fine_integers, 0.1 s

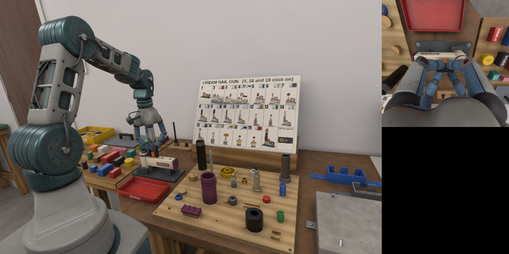R 537 114 115, 0 0 -100, 77 64 0, 17, tips 0 -16 157, 15 0 157, 0 20 157, -19 0 157. Base. Camera -156 -351 446, 88 37 -31, 35 -93 -11
53736,11423,11516,-13271,-28448,-21,1696,0,-1576,15671,1532,0,15686,0,2020,15677,-1928,0,15677,0,0,0

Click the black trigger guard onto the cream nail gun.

53739,11435,11257,-13272,-28447,-22,188,0,-275,15061,-472,-100,14484,-200,-79,14577,356,-100,14396,0,0,0
